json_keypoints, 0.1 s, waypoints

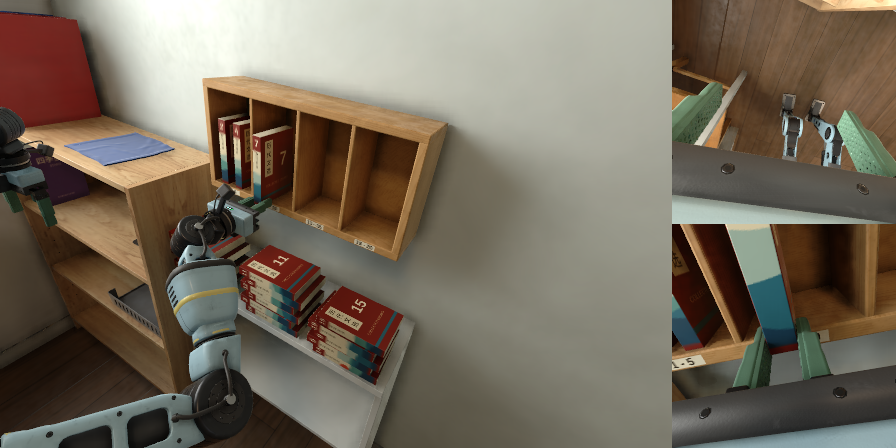R 740 -238 298, 99 -14 0, -14 -99 0, 24. L 505 249 222, 0 0 -100, 0 -100 0, 110. Base. Camera 128 -628 685, 82 25 -52, 36 -93 12
{"right": {"points": [621.4, -221.3, 297.4, 743.3, -216.8, 297.6, 737.1, -259.9, 297.6]}, "left": {"points": [505.3, 248.5, 341.9, 505.4, 183.6, 221.9, 505.3, 313.6, 221.9]}, "base": [0.0, 0.0, 0.000]}

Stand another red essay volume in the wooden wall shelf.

{"right": {"points": [623.4, -221.6, 293.2, 746.0, -211.9, 294.3, 738.4, -265.0, 294.5]}, "left": {"points": [505.3, 248.1, 342.1, 505.3, 183.1, 222.1, 505.3, 313.1, 222.1]}, "base": [0.0, 0.2, 0.000]}
